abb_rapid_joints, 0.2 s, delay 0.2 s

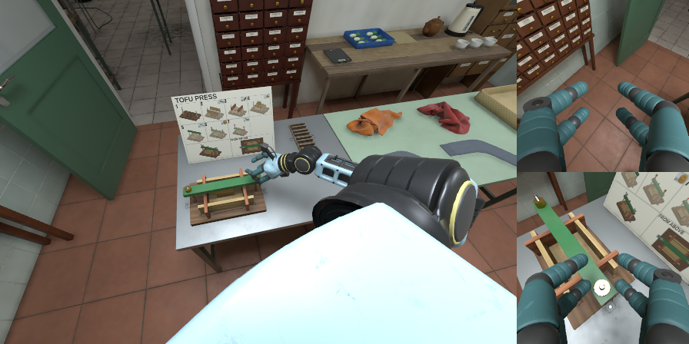R joints -37 45 10 118 57 -31 70, 424 -321 171, 70 30 -65, 39 -92 0, 33, tips 19 -25 131, 19 25 131, -19 23 131, -19 -23 131. L joints -10 44 32 127 43 -76 103, 490 450 399, 78 11 -61, 14 -99 0, 34, tips 19 25 131, 19 -25 131, -19 -25 131, -19 25 131. Torso joints 869. Base. Head -42 55. Camera 105 -48 758, 42 -38 -82, -67 -74 0
T_ROB_R: MoveAbsJ [-37.5,44.9,10.3,117.7,57.5,-31.3,69.9], vmax, fine, tool0;
T_ROB_R: g_MoveTo 33.3;
T_ROB_R: Set_thumb [18.6,-24.8,131.1];
T_ROB_R: Set_index [18.6,24.7,131.5];
T_ROB_R: Set_middle [-18.6,23.5,131.0];
T_ROB_R: Set_ring [-18.6,-23.2,130.8];
T_ROB_L: MoveAbsJ [-10.0,43.7,31.5,126.7,43.5,-75.6,103.3], vmax, fine, tool0;
T_ROB_L: g_MoveTo 33.9;
T_ROB_L: Set_thumb [18.6,25.0,131.3];
T_ROB_L: Set_index [18.6,-25.1,131.2];
T_ROB_L: Set_middle [-18.6,-25.1,131.2];
T_ROB_L: Set_ring [-18.6,25.1,131.2];
Set_torso [869.1];
Set_base [0.0,0.0,0.0];
Set_head [-42.3,55.3];

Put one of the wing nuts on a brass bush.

T_ROB_R: MoveAbsJ [-38.0,45.0,11.0,118.4,57.6,-31.7,70.2], vmax, fine, tool0;
T_ROB_R: g_MoveTo 31.7;
T_ROB_R: Set_thumb [18.6,-23.8,131.1];
T_ROB_R: Set_index [18.6,23.6,131.4];
T_ROB_R: Set_middle [-18.6,23.3,131.0];
T_ROB_R: Set_ring [-18.6,-22.9,130.9];
T_ROB_L: g_MoveTo 33.6;
T_ROB_L: Set_thumb [18.6,24.5,131.3];
T_ROB_L: Set_index [18.6,-25.5,131.4];
T_ROB_L: Set_middle [-18.6,-25.5,131.4];
T_ROB_L: Set_ring [-18.6,25.5,131.4];
Set_base [0.0,-0.1,0.0];
Set_head [-42.2,55.3];
